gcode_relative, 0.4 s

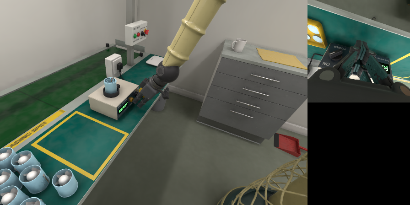R 638 -632 797, 35 -36 -87, 71 70 0, 0. Camera 817 -97 1257, -34 -70 -62, -93 36 10

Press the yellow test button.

G91 G1 X1.5 Y-2.0 Z-0.1
